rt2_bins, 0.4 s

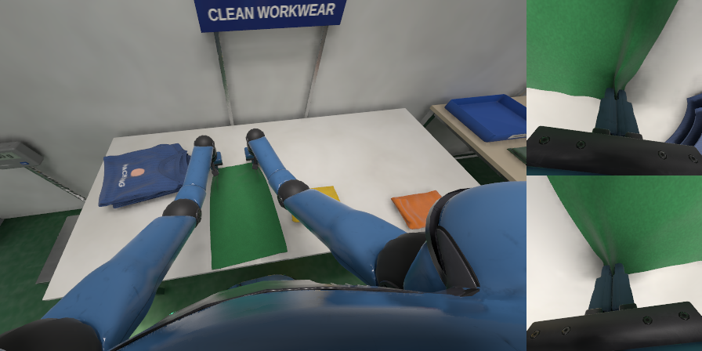R 707 -100 845, 22 0 -98, 0 100 1, 5. L 705 104 845, 20 0 -98, 0 100 0, 4. Base. Head -12 55. Camera 100 -15 1597, 56 -12 -82, -21 -98 0

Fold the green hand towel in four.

0 135 125 129 131 110 122 237 143 125 129 128 114 122 255 128 128 128 128 128
